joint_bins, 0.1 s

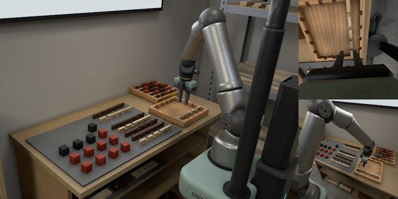R joints 16 29 -19 109 13 44 46, 450 -257 911, 0 0 -100, -100 -2 0, 29. Torso joints 499. Camera -338 930 1530, 60 -69 -40, -74 -67 6

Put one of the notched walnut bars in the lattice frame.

117 124 128 131 126 129 139 67 128
